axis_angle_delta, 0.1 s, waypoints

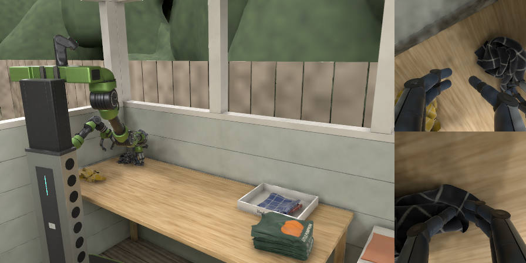R 665 -13 818, -1 -4 -100, -40 -92 4, 14, tips 0 -16 145, 12 15 147, -12 15 147. L 571 195 937, 8 2 -100, 70 -71 4, 30, tips 0 24 145, 12 -23 147, -12 -23 146. Base. Camera -1321 -1398 1659, 88 40 -25, 40 -91 -2

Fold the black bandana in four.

right position: -0.2 -0.1 -0.4; rotation: -0.75 0.66 0.02 0.5; gripper: 0.4; thumb: 0.0 0.5 0.1; index: 0.0 -0.6 0.0; middle: 0.0 -0.6 0.0
left position: 0.0 0.0 0.0; rotation: 0.56 -0.06 -0.82 0.3; gripper: 3.0; thumb: 0.0 0.0 0.0; index: 0.0 -0.1 0.0; middle: 0.0 -0.1 0.1
base: 0.0 0.0 0.0
